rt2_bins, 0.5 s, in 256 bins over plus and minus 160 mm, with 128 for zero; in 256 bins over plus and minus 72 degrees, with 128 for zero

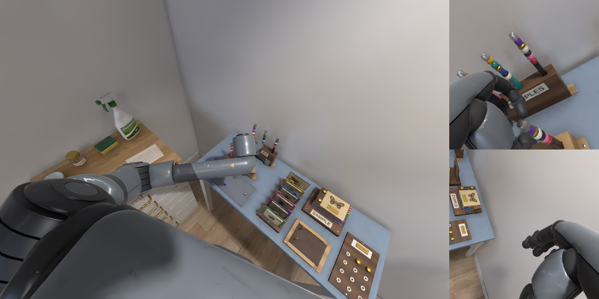R 254 -681 1361, -26 -12 -96, 93 24 -28, 96, tips 17 -13 122, 29 106 123, 6 107 125, -18 107 121. L 548 57 957, 0 0 -100, -99 16 0, 9, tips 17 -28 107, 26 -64 109, 6 -43 75, -13 -40 66. Base. Head 22 53. Camera 120 27 1559, 56 22 -80, 37 -93 0

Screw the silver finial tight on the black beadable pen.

0 128 128 128 128 128 128 0 128 128 128 128 128 128 128 128 128 128 128 128 130 128 128 128 128 128 249 129 124 128 128 132 128 128 128 128 128 128 128 128 128 128 128 128
